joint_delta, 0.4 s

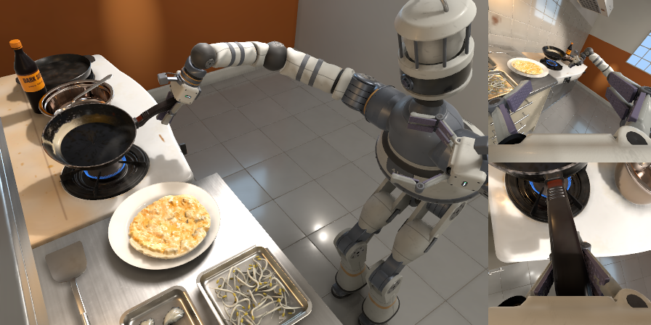R joints 138 60 85 71 76 79 20, 584 -485 86, 50 -23 -83, -20 -97 15, 6. L joints 167 90 83 144 123 28 30, 316 110 270, 50 -86 -7, -78 -48 41, 120. Torso joints 354. Camera 872 426 737, -39 -63 -67, -85 53 0

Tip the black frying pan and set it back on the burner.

R445487516410587448495494 L500502500501503501498500
